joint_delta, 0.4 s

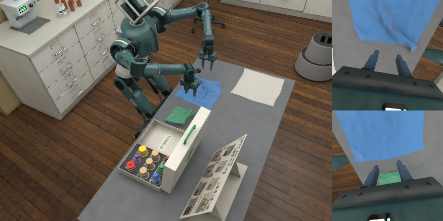R joints 114 35 -124 96 -68 64 -37, 485 -162 95, 0 10 -99, 100 -5 0, 50. L joints 100 32 -104 96 -80 75 -27, 478 108 95, 1 -9 -100, -100 -3 -1, 48. Torso joints 334. Base. Camera 1055 -1300 1343, -38 56 -74, 87 49 -8

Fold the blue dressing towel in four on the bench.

R486458501449508476628500 L505503494562469464704500 B500500500
